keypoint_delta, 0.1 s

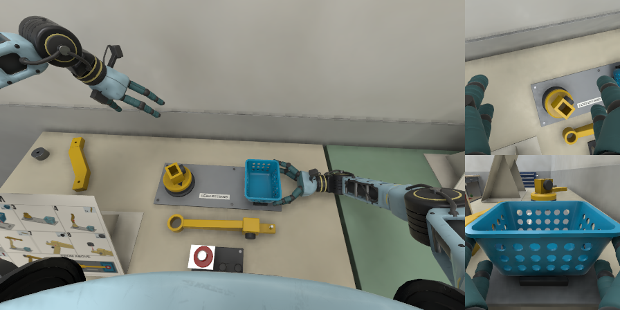R 151 634 291, -99 11 5, 5 0 100, 112, tips 18 -76 125, 19 78 124, -19 69 129, -19 -67 130. L -265 386 416, 23 93 29, 94 -14 -30, 112, tips 19 66 131, 19 -66 131, -19 -66 131, -19 66 131. Base. Head 3 57. Camera 687, 0 84 54, 100 0 0

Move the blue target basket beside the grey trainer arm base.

R500503500500501500500501500t500509504i500485507m500469507r500530506 L500500500 B500500500
